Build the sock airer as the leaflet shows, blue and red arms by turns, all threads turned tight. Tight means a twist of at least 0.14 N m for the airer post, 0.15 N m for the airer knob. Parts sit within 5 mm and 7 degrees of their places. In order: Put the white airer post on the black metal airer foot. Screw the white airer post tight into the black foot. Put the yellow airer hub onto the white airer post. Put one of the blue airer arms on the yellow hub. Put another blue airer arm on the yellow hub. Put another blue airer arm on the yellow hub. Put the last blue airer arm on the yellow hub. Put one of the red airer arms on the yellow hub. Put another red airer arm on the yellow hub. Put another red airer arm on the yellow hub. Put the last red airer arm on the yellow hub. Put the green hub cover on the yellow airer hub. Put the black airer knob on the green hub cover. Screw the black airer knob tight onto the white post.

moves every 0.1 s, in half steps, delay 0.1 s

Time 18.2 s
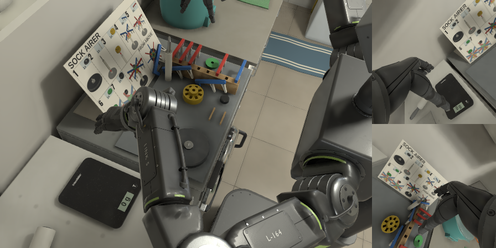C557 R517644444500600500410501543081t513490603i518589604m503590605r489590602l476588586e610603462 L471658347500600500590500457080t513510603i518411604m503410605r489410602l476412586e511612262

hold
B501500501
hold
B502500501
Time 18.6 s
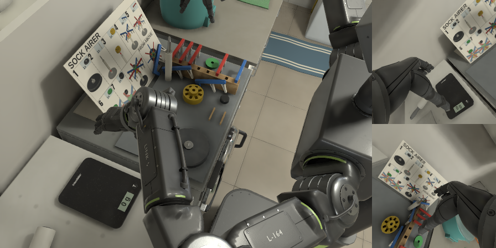C557 R517643444500600500410500543081t513490603i518589604m503590605r489590602l476588586e609603462 L471657346500600500591500457080t513510603i518411604m503410605r489410602l476412586e511612262

B503500502
B504500503
B504500503
B505501504
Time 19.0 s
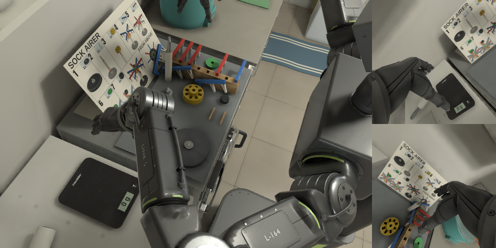C557 R514644444500600500409501542081t513490603i518589604m503590605r489590602l476588586e607603463 L469658346500600500591500458080t513510603i518411604m503410605r489410602l476412586e510612262

B505501504
B505501504
B505500504
B505500504
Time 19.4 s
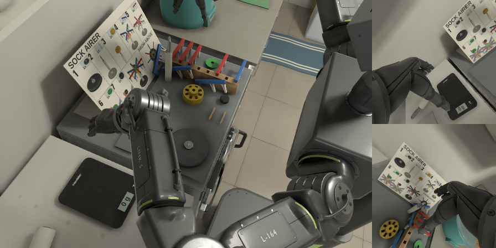C557 R511643443500600500409500541081t513490603i518589604m503590605r489590602l476588586e603603463 L467658345500600500591500459080t513510603i518411604m503410605r489410602l476412586e509612262

B505500503
B504500503
B504500503
B494500495
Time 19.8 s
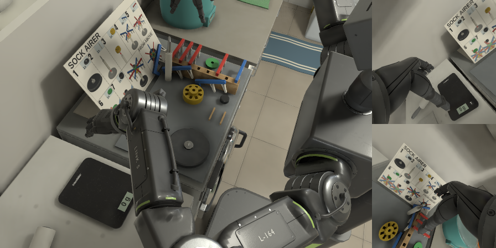C557 R510643443500600500408500540081t513490603i518589604m503590605r489590602l476588586e601603464 L466657344500600500592500460080t513510603i518411604m503410605r489410602l476412586e508612261

B488501490
hold
hold
hold
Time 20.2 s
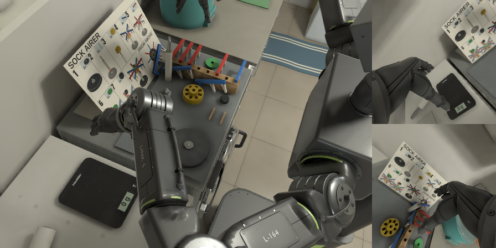C557 R515643443500600500409500542081t513490603i518589604m503590605r489590602l476588586e606603462 L469657345500600500591500458080t513510603i518411604m503410605r489410602l476412586e509612262

hold
hold
hold
hold
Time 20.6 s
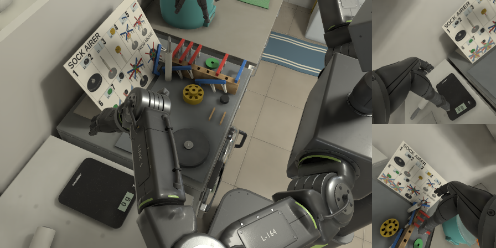C557 R514644443501600500409501542081t513490603i518589604m503590605r489590602l476588586e606603462 L468658346500600500591500458080t513510603i518411604m503410605r489410602l476412586e510612262

hold
hold
hold
hold
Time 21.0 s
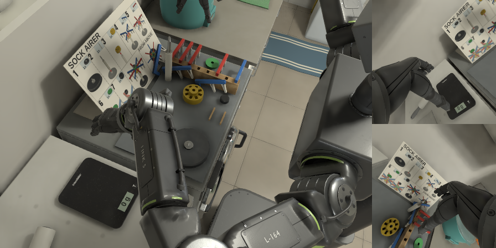C557 R514643443500600500409500542081t513490603i518589604m503590605r489590602l476588586e606603462 L469658345500600500591500458080t513510603i518411604m503410605r489410602l476412586e510612262

hold
hold
hold
hold
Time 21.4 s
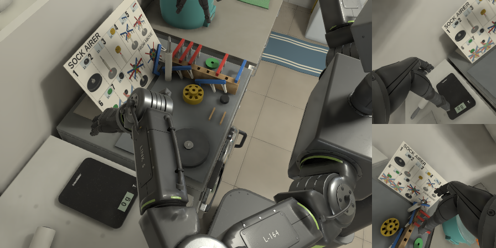C557 R514643443500600500409500542081t513490603i518589604m503590605r489590602l476588586e606603462 L469657345500600500591500458080t513510603i518411604m503410605r489410602l476412586e510612262

B499500499
B497500498
B495500497
B495500496
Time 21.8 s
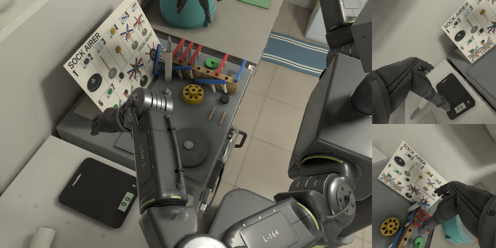C557 R515644443501600500409501542081t513490603i518589604m503590605r489590602l476588586e608603462 L469658346500600500591500458080t513510603i518411604m503410605r489410602l476412586e510612262

B496499497
B502500502
Ri501500500r500493501l500499501
Rm501500500r500468497l501483506
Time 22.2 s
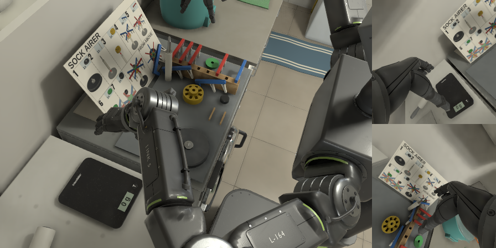C557 R516643443500600500409500542081t513490603i518589604m503590605r489588602l476588586e608603462 L470657346500600500591500458080t513510603i518411604m503410605r489410602l476412586e510612262

Ri502500500m502500500r501447475l505457499
Rr502456458l506448476
Rr501479463l504467460
Rr500498480
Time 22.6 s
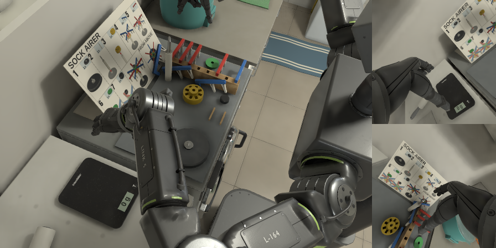C557 R516643443500600500409500542081t513490603i520589604m505590605r491533564l482532565e608603462 L470657346500600500591500458080t513510603i518411604m503410605r489410602l476412586e510612262

Rr500500492l500501485
Rr501500496
R492514509498496501500t500505501i500492501m500494500 L510498486500504500500
R483536525493490504500t500511501i500486501m500489500r500500499 L532490464500510500500
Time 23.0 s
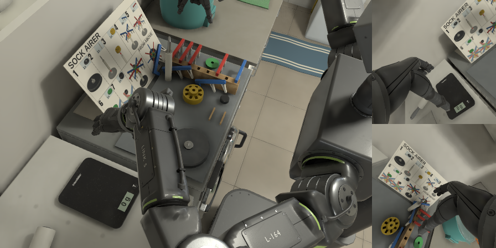C557 R515644443500600499409501542081t513491604i520586605m505588605r492534556l482533550e608604462 L470658345500600500590500457080t513510603i518411604m503410605r489410602l476412586e511612261

R465566547482476508500t500511501i500487500m500488500r500500499 L556482433499522498500
R448592572470462510500t500512500i500489500m500488500 L576478405496536495500
R437612590459450511500t500512500i500495500m500488500 L591476386496550493500
R429624605454444513500t500505500i500495500m500495500 L600476375494560494500
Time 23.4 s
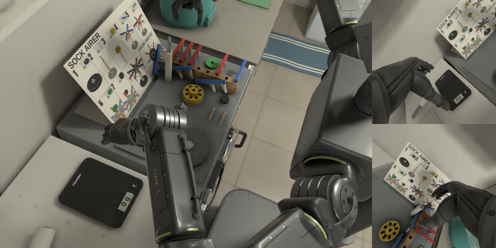C557 R508657452499599485403503524053t513506605i520571605m505572605r492534556l482533550e605614465 L481655333502600499582498443080t513510603i518411604m503410605r489410602l476412586e519618247

R434634600454446513500t500505500m500496500 L601474370494564494500
R441642578458452512500t500509499i500495499m500496499r500500499l500500499 L599472373494562494500
R461628547467464509500t500501500i500499500m500498500r499500500 L583474395494550494500
R478594518t500505500i500497500m500496500r500501500e439568482 L560482426496532495500
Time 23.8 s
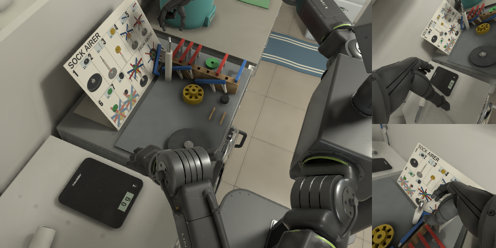C557 R497678465504592461400502495041t513513604i520566605m505567605r492534555l482533550e590633465 L496651313503600495559494420080t513510603i518411604m503410605r489410602l476412586e535632231

R494556500t500498500i500501500m500501500r500500501l501500500 L536488457496518495500e529520484
R501532491499498503500i500501500m500501500 L523492474497510497500
R503524489t500497500 L518494479e513500494
R503522489 L517494480497506499500
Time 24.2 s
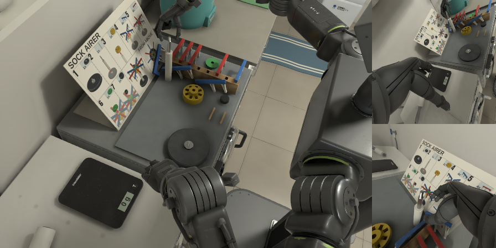C557 R496686464504591458400500492043t513512604i520567605m505567605r492534556l482533550e587637463 L501649307504600493552492415080t513510603i518411604m503410605r489410602l476412586e540635229

R503522489 L515494480
R501516491e501508502 L512496486498504501500e520484491
R503508495
hold
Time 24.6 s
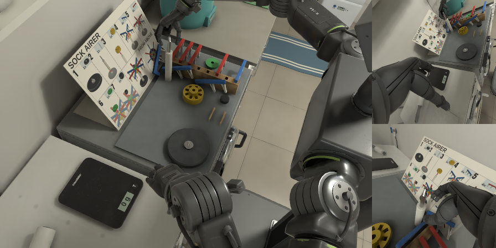C557 R496689463504591458400500492044t513511604i520567605m505567605r492534556l482533550e588638463 L503649305504600492550492414080t513510603i518411604m503410605r489410602l476412586e543634227

L504498499
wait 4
R504498499 L504498499
R506498498
L504498499
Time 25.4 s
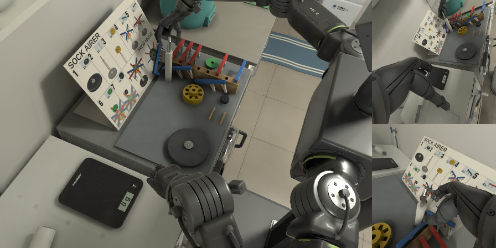C557 R496689463504591458400500492044t513511604i520567605m505567605r492534556l482533550e588638464 L503648304504600492550491414080t513510603i518411604m503410605r489410602l476412586e544633227

hold
hold
R503500497
R502502493
R503504489
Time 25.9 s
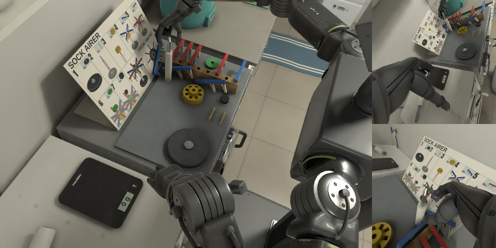C557 R497689462504591458400500492044t513511604i520567605m505567605r492534556l482533550e588638464 L504648304504600492550491414080t513510603i518411604m503410605r489410602l476412586e544633227

R503506484
R503510482
R505512482
R503518482
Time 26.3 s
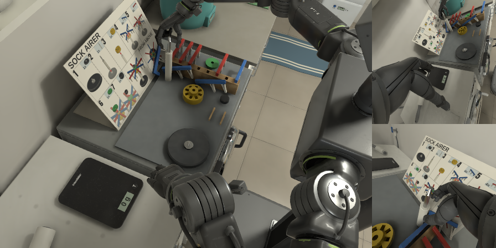C557 R497691460504591458400500492044t513511604i520567605m505567605r492534556l482533550e589638464 L504648304504600492550492414080t513510603i518411604m503410605r489410602l476412586e544633227

R503522484
R504524486
R503520489
hold
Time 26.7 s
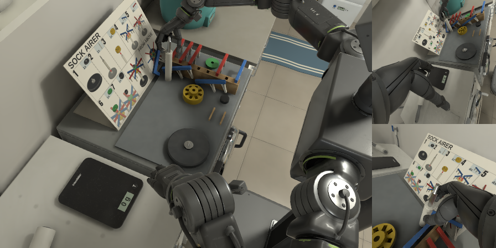C557 R497694458504591458400500492044t513511604i520567605m505567605r492534556l482533550e589640464 L504648304504600492550491414080t513510603i518411604m503410605r489410602l476412586e544633227

R503506495
hold
hold
hold
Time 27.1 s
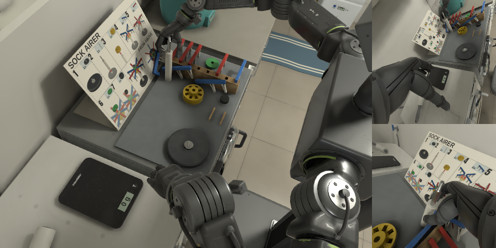C557 R497696457504591458400500492044t513511604i520567605m505567605r492534556l482533550e589640464 L504648304504600492550492414080t513510603i518411604m503410605r489410602l476412586e544633227

Rt500503500i500497500m500497500
Rt500505500i500495500m500495500
Rt500505500m500495500
Rt500505500i500496500m500495500
Rt500504500i500496500m500495500
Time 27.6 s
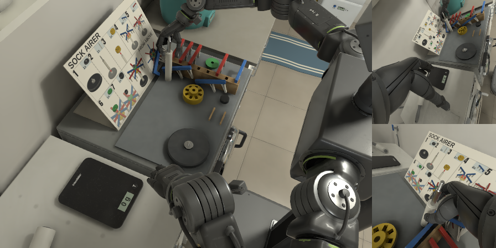C557 R497696457504591458400500492033t513516604i520562605m505562605r492534556l482533550e589640464 L504648304504600492550492414080t513510603i518411604m503410605r489410602l476412586e544633227

Rt500504500i500496500m500495500
Rt500504500i500496500m500495500
Rt500504500i500496500m500495500
Rt500504500i500496500m500495500
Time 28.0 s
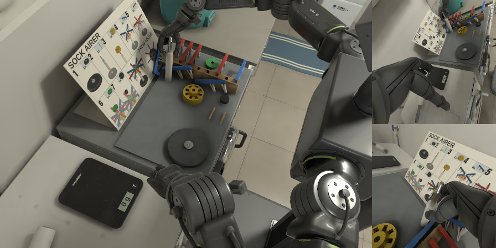C557 R497696457504591458400500492023t513521605i520557605m505556605r492534556l482533550e589640464 L504648304504600492550492414080t513510603i518411604m503410605r489410602l476412586e544633227

Rt500499500i500496500m500501500
Ri500496500m500501500
Rt500504499i500499500m500497499
Rt501511498i499498499m500494498r500500498l500500499
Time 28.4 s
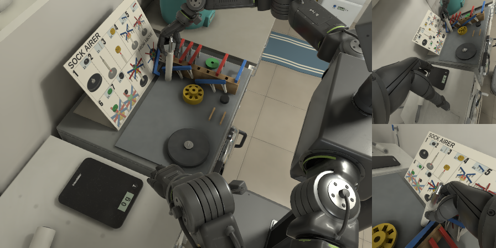C557 R497696457504591458400500492023t513520605i520554605m505556605r492534556l482533550e589640464 L504648304504600492550492414080t513510603i518411604m503410605r489410602l476412586e544633227

Rt501511498l500500498
R502496499t501511498i499496499r500500497
R502484499t500511497m500494498l500500498
R502466499i500495499r500500498l501500498
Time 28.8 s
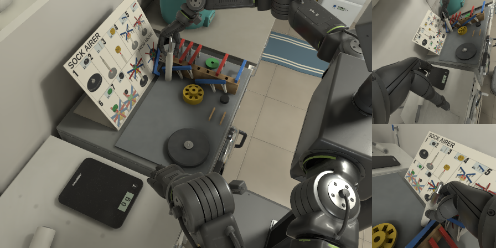C557 R497695457504591458400500492020t513522605i519555605m505555605r492533553l482533548e589640464 L504648304504600492550491414080t513510603i518411604m503410605r489410602l476412586e544633227

R502444499r500500498
R503424497500498500500t501511497r500500498l500500498
R506400485500494500500t501512497i499495498m499493497r500500498e504452501
R508386468500486500500t501514496i499494498m499492497r500500498l500500498e506446500
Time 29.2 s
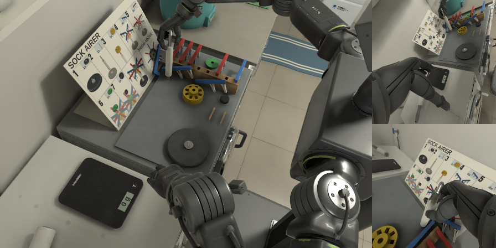C557 R497685456504591458400500491020t513522604i520555605m505555605r492533551l482533545e591636465 L504648304504600492550491414080t513510603i518411604m503410605r489410602l476412586e544633227

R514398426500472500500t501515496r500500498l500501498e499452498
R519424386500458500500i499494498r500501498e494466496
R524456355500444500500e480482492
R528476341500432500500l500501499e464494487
